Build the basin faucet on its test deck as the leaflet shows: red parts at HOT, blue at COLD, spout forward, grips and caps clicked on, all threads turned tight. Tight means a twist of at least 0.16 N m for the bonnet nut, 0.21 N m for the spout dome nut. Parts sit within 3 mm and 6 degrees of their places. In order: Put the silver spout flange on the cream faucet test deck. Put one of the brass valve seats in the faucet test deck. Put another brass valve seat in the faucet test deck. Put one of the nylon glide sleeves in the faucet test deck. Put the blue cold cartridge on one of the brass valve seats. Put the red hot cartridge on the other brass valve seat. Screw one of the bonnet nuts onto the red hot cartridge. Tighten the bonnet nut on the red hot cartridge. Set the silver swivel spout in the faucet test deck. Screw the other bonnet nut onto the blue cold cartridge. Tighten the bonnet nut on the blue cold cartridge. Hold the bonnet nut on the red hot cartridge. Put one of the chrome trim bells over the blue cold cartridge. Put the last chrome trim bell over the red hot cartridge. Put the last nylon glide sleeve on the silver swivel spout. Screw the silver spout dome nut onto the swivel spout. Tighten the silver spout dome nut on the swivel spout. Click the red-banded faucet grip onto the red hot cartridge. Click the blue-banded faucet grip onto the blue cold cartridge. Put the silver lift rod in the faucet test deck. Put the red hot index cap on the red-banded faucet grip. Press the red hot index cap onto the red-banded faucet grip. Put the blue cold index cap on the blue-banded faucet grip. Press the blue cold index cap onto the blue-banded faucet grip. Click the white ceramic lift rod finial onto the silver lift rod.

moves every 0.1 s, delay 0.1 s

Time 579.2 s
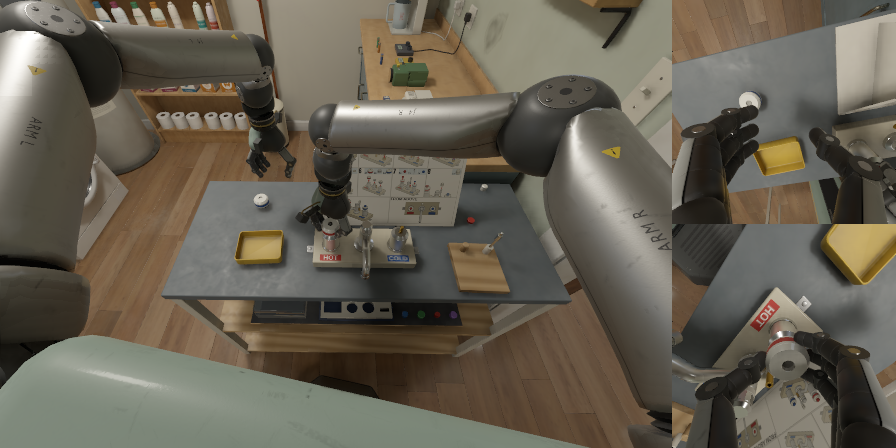C554 R499638350497600505429494570040t500474644i523520644m500532647r477522645e560540308 L458629391500600500596500470058t500539645i523463646m500463647r477463646e427531327 E511553

R501502498t500523491i500492498m500481496r500489497
R501502499t500508498i500497499m500493499r500496499
Rt500499500i500500499m500499500r500499500
R501502498i500501500m500501500r500501500
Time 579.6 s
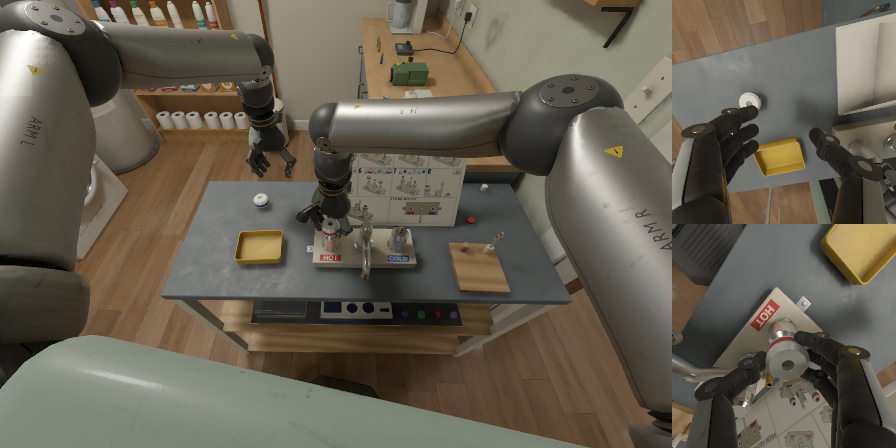C554 R500638349497600505429494570042t500473644i523520645m500533647r477523646e560540308 L458629391500600500596500470058t500539645i523463646m500463647r477463646e427531327 E511553

Rt500500499r500501500
Rt500500499i500501500m500501500r500501500
Rt500498500i500503500m500503500r500503500
Rt500493501i500511501m500507500r500510500
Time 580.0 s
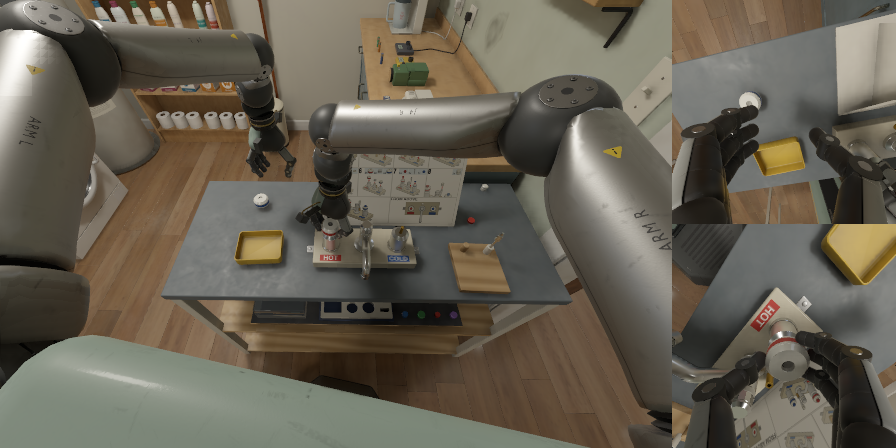C554 R500638349497600505429494570045t500471643i523522645m500534647r477524646e560540308 L458629391500600500596500470058t500539645i523463646m500463647r477463646e427531326 E511553

Rt500489501i500516501m500508499r500514500
Rt500491501i500513502m500504500r500510501
Rt500495501i500507501
Ri500502501m500498500
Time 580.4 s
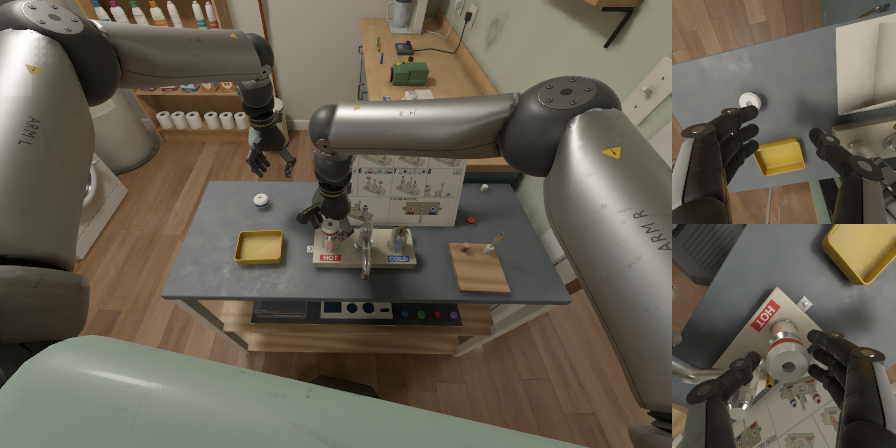C554 R500639349497600505429494570061t500463645i523536646m500541647r477536646e560540308 L458629390500600500596500470058t500539645i523463646m500463647r477463646e427530326 E511553

Rm500497500
Rm500496500r500499500
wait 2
R501491499 L496505500
R502483499 L490511501
R510478498 L485517502500500501500
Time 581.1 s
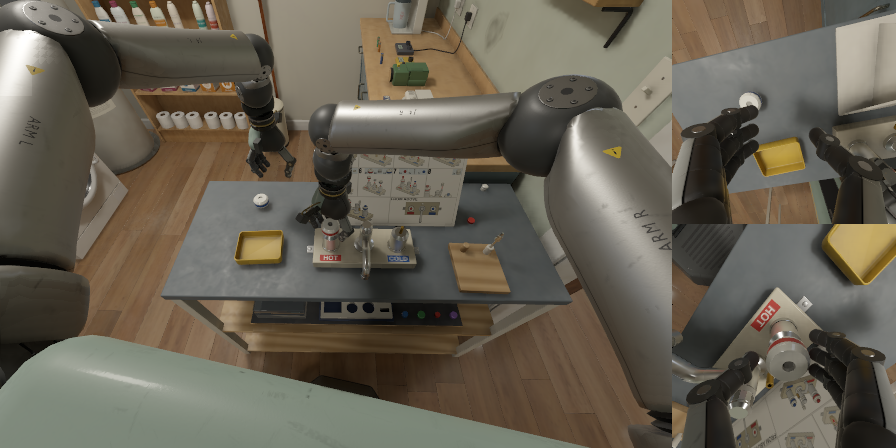C554 R500637349497600505429494570058t500462645i523537647m500537647r477537647e560540308 L458630391500600500596500470058t500539645i523463646m500463647r477463646e427531327 E511553

R521476498500499500500 L482520504
R537482498 L481523504501500501500
R547491497499499500500 L481523504
R552497497499499499500 L482523503
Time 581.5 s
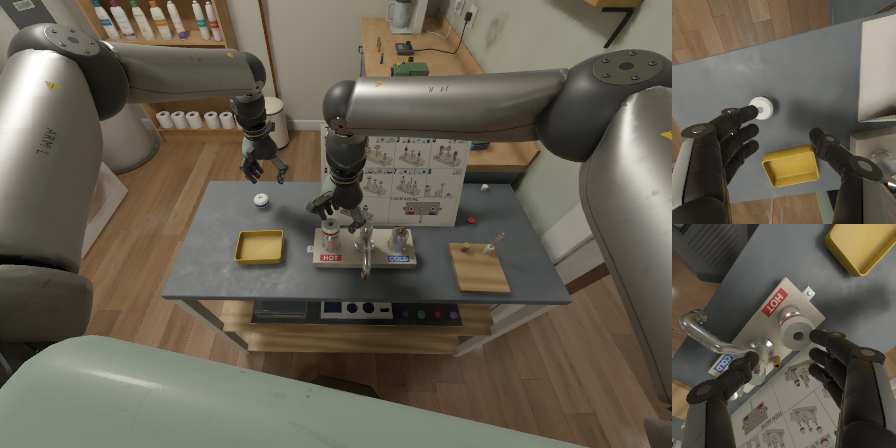C554 R508629349497600505428494569058t500462645i523537647m500537647r477536647e570534306 L450639393499600500596501470058t500539645i523463646m500463647r477463646e426536327 E511553

R552500497499498499500 L483522503501500501500
R551501497e535496490 L484522503
R551501497499499500500 L487520502
R551500497499499500500 L492515500
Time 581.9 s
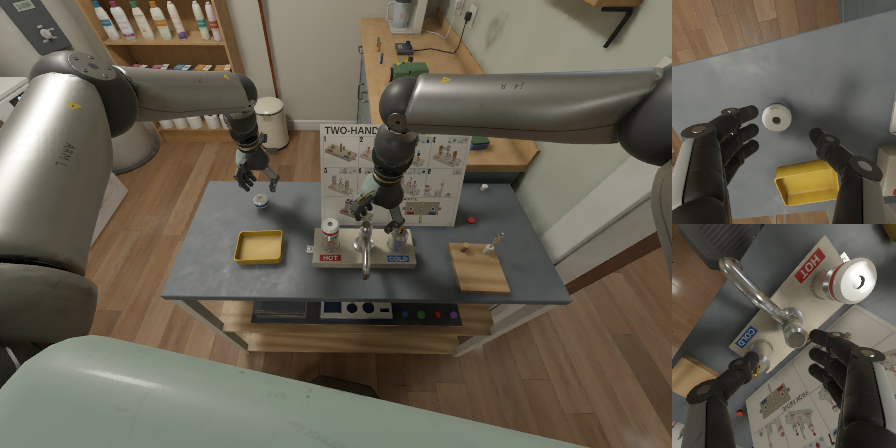C554 R530629348498600504427496568058t500462645i523537647m500537647r477536647e587532302 L442650395498600501596502470058t500539645i523463646m500463647r477463646e425543328 E511553

R552501496499498499500 L497510499500499501500
R552501497 L500504499
R551501497500498500500e526498485 L501500499
R551501497499498500500
